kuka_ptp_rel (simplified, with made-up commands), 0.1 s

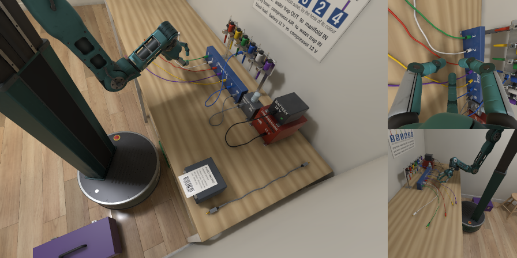R joints -46 9 107 29 -96 47, 376 377 865, 52 51 -69, 85 -23 48, 30, tips 0 -24 153, 20 12 152, -20 12 153. Torso joints 671. Base. Camera 441 -419 1432, 3 55 -84, 99 9 9

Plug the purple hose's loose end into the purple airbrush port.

PTP_REL {A1 -1.41, A2 -0.50, A3 0.23, A4 1.69, A5 -1.97, A6 -3.81}
GRIP(30.3)
